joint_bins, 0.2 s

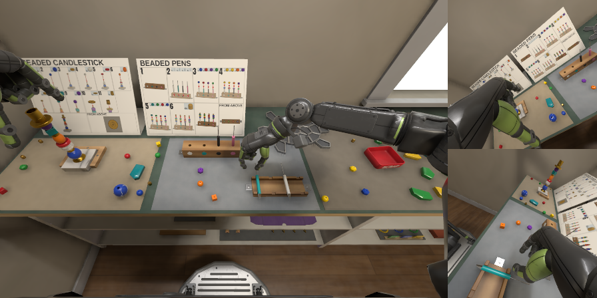R joints 86 42 -101 94 122 -52 -45, 431 -87 81, -20 5 -98, 9 100 3, 14, tips 15 27 124, 15 67 125, 6 44 74, -10 40 66, -21 39 59. L joints 15 107 24 128 103 -81 44, 340 319 367, 0 0 -100, -100 0 0, 72, tips 15 12 123, 16 -105 124, 6 -44 75, -10 -40 67, -21 -39 60. Torso joints 404. Base. Head 0 50. Camera 99 1 566, 64 0 -77, 0 -100 0

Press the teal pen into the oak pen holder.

121 125 133 109 149 101 123 34 128 128 128 128 128 128 128 128 128 128 128 128 128 128 128 128 128 128 128 128 128 128 191 128 128 128 128 128 128 128 128 128 128 128 128 128 128 128 128 128 128 128 128 128
